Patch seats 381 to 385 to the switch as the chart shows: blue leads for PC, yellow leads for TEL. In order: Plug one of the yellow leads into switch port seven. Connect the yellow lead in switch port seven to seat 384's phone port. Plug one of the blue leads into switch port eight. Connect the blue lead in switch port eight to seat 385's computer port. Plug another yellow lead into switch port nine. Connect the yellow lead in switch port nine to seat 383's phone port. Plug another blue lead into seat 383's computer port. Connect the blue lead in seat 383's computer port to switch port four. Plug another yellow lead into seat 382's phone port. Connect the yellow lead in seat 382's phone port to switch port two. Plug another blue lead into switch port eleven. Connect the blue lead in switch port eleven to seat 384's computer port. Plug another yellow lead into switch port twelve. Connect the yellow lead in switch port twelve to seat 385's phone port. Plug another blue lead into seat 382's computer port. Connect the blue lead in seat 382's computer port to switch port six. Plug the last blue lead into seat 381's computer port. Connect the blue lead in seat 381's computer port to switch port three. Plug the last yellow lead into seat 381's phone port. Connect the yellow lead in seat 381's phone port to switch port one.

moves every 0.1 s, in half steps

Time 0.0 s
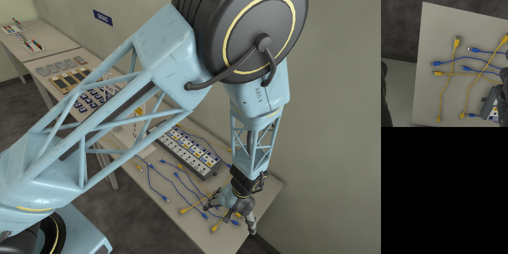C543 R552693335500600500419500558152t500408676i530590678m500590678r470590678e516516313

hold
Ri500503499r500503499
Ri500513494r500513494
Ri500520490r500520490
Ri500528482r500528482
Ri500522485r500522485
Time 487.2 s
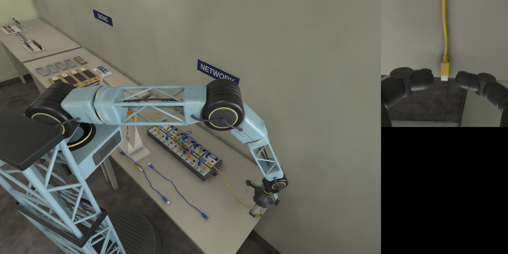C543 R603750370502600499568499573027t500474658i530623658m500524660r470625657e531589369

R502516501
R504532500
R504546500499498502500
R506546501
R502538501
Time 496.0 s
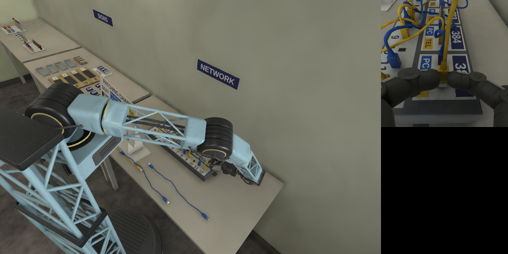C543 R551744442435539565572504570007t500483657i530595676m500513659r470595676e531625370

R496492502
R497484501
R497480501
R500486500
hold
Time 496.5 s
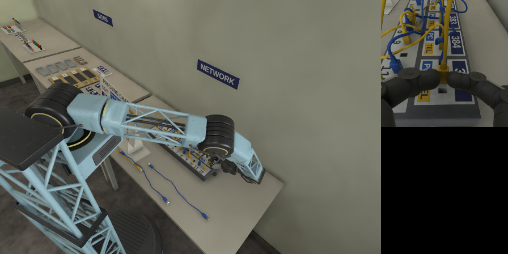C543 R551741442435539565572504570007t500482658i530595676m500513659r470595676e532621369

R501498498
Rt500516490i500499500m500477486r500499500
hold
R503502499503500502500
R504504498508498507500
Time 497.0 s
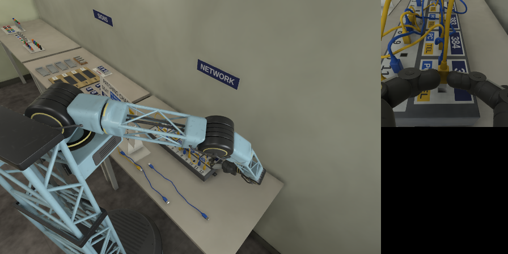C543 R551741442434537566572503570007t500483658i530594676m500513660r470594676e532622369

R507508495512496512500
R507508495514496513500
R505508496512498512500
R501506498
R497508501
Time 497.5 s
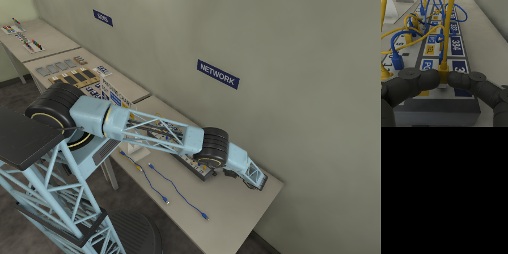C543 R553743441430526567570503572007t500483658i530594676m500513660r470594676e529636370

R495508504
R495510504
R498508503
R499506502
R499504502
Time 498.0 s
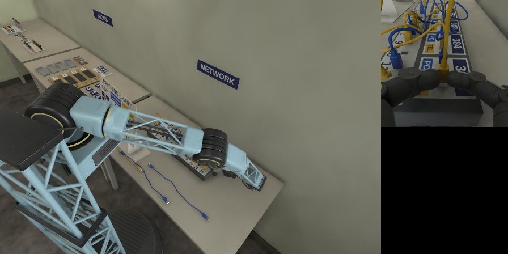C543 R552744441430526567570503572007t500483658i530594676m500513660r470594676e529638371

hold
hold
hold
hold
hold
R499506502
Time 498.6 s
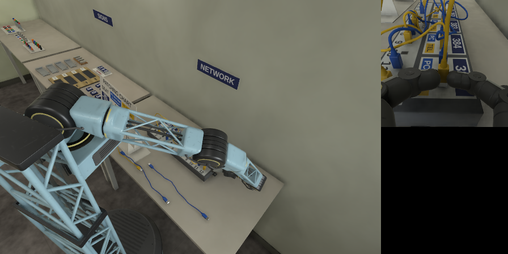C543 R552744441430526567570503572007t500483658i530594676m500513660r470594676e529638371

R498508503
R498510503
R498510503
R498510503
R498506503
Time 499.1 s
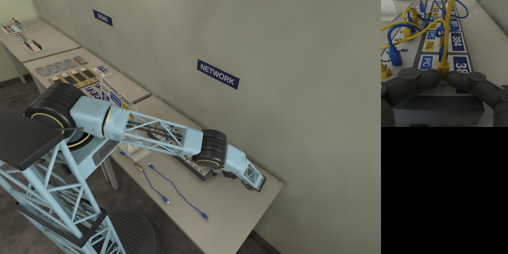C543 R552746441430526567570503572007t500483658i530594676m500513660r470594676e529640371

hold
hold
R498506503
R498510503
hold
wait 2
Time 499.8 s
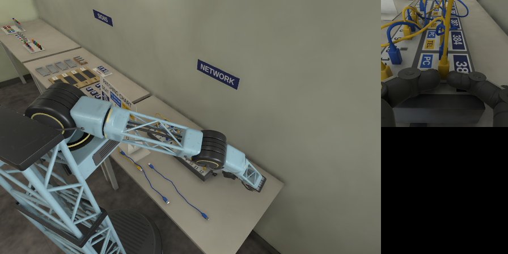C543 R552747441430526567570503572007t500483658i530594676m500513660r470594676e528641371

hold
hold
Rt500513492m500481488
Rt500505497m500492496
Rt500499500m500500501
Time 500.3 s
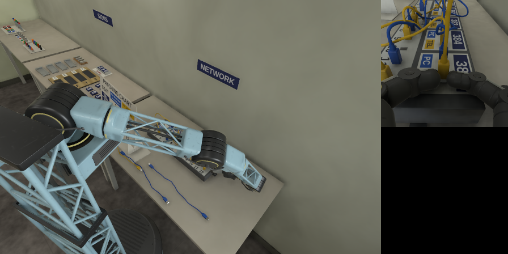C543 R552747441430526567570503572007t500482658i530594676m500513660r470594676e528641371

Rm500501500
Rt500499500
Rt500499500m500502500
R499500502t500497500m500504500
Rt500494500i500509496m500507500r500509496
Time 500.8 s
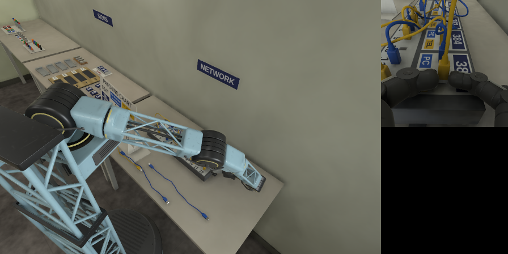C543 R552747441430526567570503572012t500480658i530594676m500515660r470594676e528641372

Rt500494500i500519490m500505500r500517491
Rt500498500i500520489r500517491
Ri500518488r500516490
Rt500502500i500513490r500515489
R500498500i500509492r500512491
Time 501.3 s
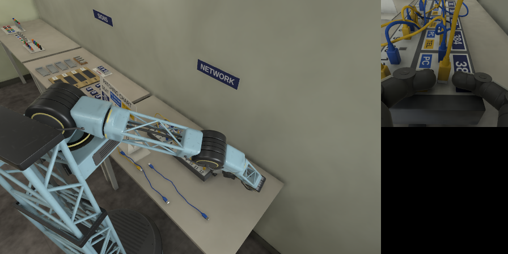C543 R552747441430526567570503572019t500477657i530620661m500519660r470619662e528641372

R499486502492500490500i500506495e513452486
R496472502483498481500r500503497e521406475
R494464503477498475500r500502498e520374477
R489468503474498473500r500503497
R493474505480500479500r500504496
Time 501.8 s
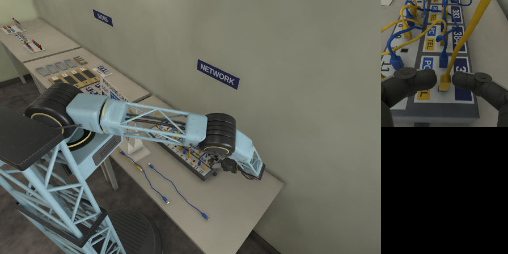C543 R550741442436548560570503572018t500478658i530625657m500520660r470622660e532618368

hold
Rr500504496
hold
Rr500503497
R497500501t500504500m500496500
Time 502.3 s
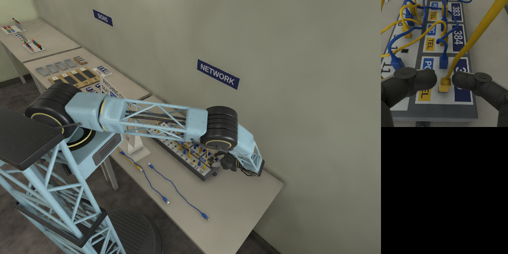C543 R550740442438551559570503572018t500478658i530624657m500519660r470621660e532612368

Rt500505500m500495500
Rm500495500
Rt500504500m500495500
Rt500503500m500495500
Rt500503500m500495500
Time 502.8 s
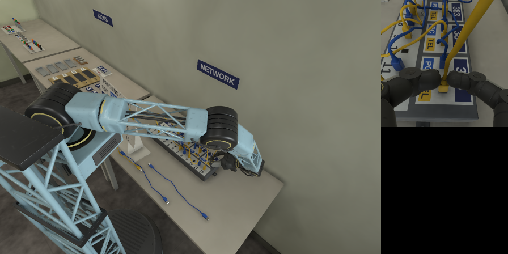C543 R550740442437551559570503572005t500484658i530624657m500512660r470621661e532612368

Rt500504500m500495500
Rt500501500m500499500
Rt500503498i500498502m500493496r500503498
R500500500t500507495i500494505m500487492r500499501
Rt500510494i500493506m500482490r500495504
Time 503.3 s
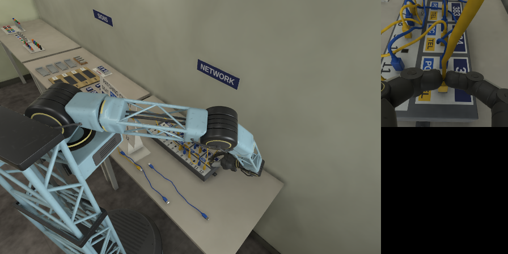C543 R550740442437551559570503572001t500486657i530621660m500510660r470621660e532612368

Ri500492506m500484490r500492506
Ri500492506r500492506
Rt500510494i500492506m500484490r500492506
Ri500492505m500483490r500492505
Rt500511494i500492505r500492505
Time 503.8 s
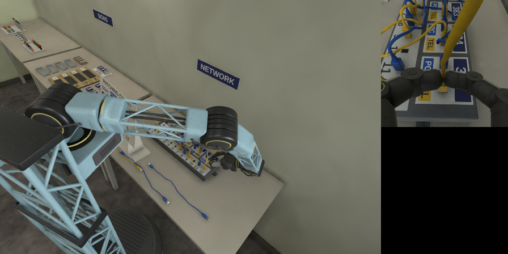C543 R550740442437551559570503572000t500486657i530609669m500509660r470608670e532612368

Ri500492505m500483489
Ri500492505m500482489r500494504
R500502500i500492504r500494503
R500508500i500495502
R500514500
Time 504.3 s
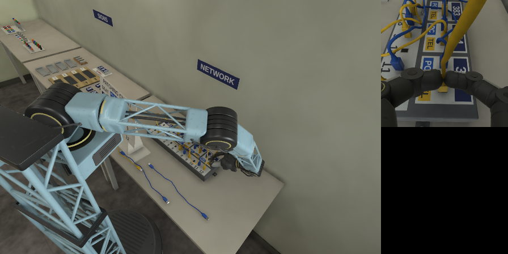C543 R550741442437551559570503572000t500486657i530598675m500509660r470600674e532612368

R498518499i500496501r500497501
R498520499i500496502r500496502
R499518502
R500520500498500499500
hold
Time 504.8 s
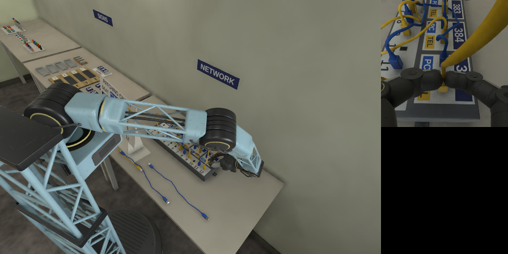C543 R550742442437551559570503572000t500486657i530595676m500509659r470596676e532614369

hold
R501512498
R501506498
R501502498
R501498498
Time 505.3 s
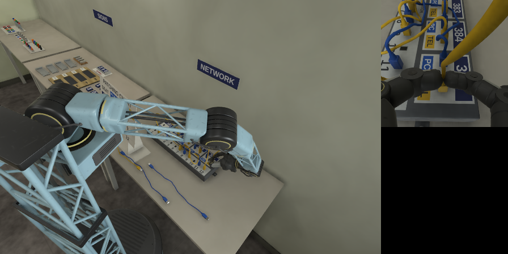C543 R550742442438552559570503572000t500486657i530594677m500509660r470596676e532613369

hold
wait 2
Rt500510494i500502499m500484489r500501499
R500498500t500503497i500513493m500494495r500512493
Rt500494500i500520489m500507499r500521487
Rt500490500i500521487m500512500r500522486
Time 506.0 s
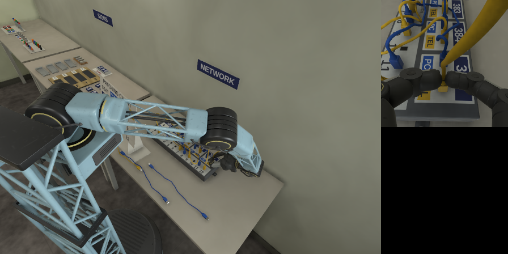C543 R550742442438551559570503572005t500484657i530609669m500512659r470610668e532613369

Rt500490501i500517488m500513501r500516489
Rt500493501i500512490m500509501r500511492
Rt500497501i500508493m500503501r500507494
hold
hold
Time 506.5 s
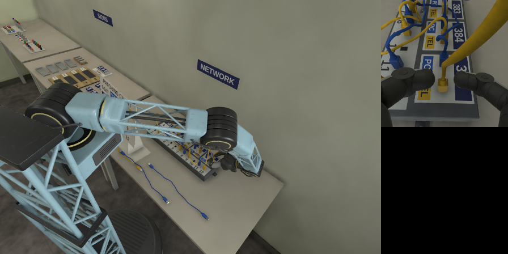C543 R550742442438551559570503572023t500476658i530624657m500522660r470624657e532613369

Rt500501500
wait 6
R506496494t500497500m500503500
R513490489501500498500t500493500m500506500
R522484485t500490500m500509499
R530478485503500499500t500488501m500511501
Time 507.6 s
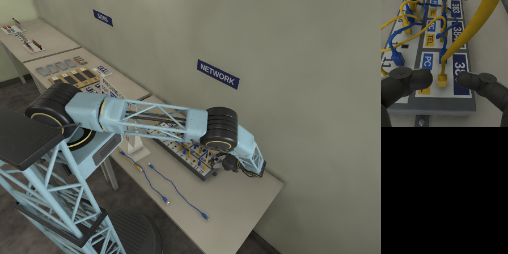C543 R553740440438552559570502572032t500471658i530624657m500527660r470625657e532612368

R538472487503500499500t500488506m500512506
R543472490501500498500t500488511m500512511
R542474487498500496500t500489514m500510513
R542478483496500495500t500490513m500510512
R544480477494500494500
